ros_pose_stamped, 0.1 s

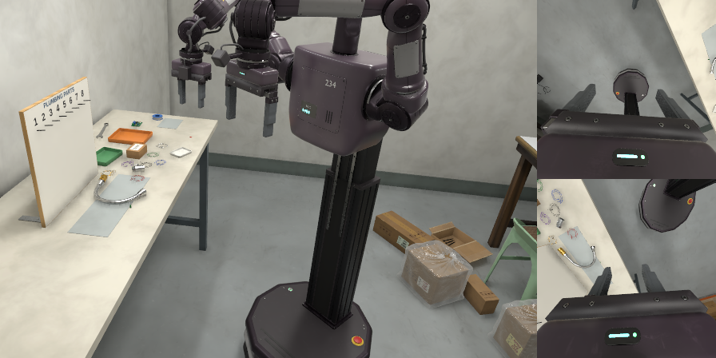R 360 -314 1172, 0 1 -100, -39 92 1, 54. L 500 105 1270, 0 0 -100, 0 -100 0, 110. Base. Camera 1083 749 1594, -63 -62 -47, -73 68 8
right_pose: {position: {x: 0.3603, y: -0.3138, z: 1.1716}, orientation: {x: 0.198, y: -0.980, z: -0.004, w: 0.001}}
right_gripper: {position: 0.0545}
left_pose: {position: {x: 0.5003, y: 0.1048, z: 1.2703}, orientation: {x: -1.000, y: 0.000, z: 0.001, w: 0.001}}
left_gripper: {position: 0.1100}
base: {forward: 0.0000, left: 0.0000, turn_left: 0.000}

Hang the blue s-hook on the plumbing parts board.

right_pose: {position: {x: 0.3502, y: -0.3599, z: 1.1306}, orientation: {x: 0.312, y: -0.950, z: 0.000, w: 0.000}}
right_gripper: {position: 0.0319}
left_pose: {position: {x: 0.5005, y: 0.1048, z: 1.2703}, orientation: {x: -1.000, y: 0.000, z: 0.002, w: 0.001}}
base: {forward: 0.0000, left: 0.0001, turn_left: 0.000}
